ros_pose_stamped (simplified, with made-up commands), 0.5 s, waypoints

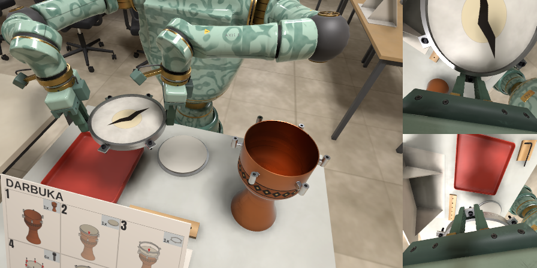R 526 -151 282, -5 14 -99, -91 -41 -1, 20. L 439 42 280, 5 -12 -99, -91 -41 1, 20. Base. Camera 896 220 732, -68 -13 -72, -25 97 5
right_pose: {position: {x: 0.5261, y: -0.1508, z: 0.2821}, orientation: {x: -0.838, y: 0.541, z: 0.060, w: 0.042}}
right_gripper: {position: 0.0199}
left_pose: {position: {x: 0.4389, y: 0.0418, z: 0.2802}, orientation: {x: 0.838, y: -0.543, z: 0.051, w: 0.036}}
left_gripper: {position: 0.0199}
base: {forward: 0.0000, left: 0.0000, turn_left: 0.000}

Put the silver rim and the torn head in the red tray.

right_pose: {position: {x: 0.5509, y: -0.2542, z: 0.1295}, orientation: {x: -0.904, y: 0.421, z: 0.064, w: 0.036}}
right_gripper: {position: 0.0000}
left_pose: {position: {x: 0.4122, y: -0.0964, z: 0.1305}, orientation: {x: 0.904, y: -0.423, z: 0.062, w: 0.031}}
left_gripper: {position: 0.0005}
base: {forward: 0.0000, left: -0.0001, turn_left: 0.000}
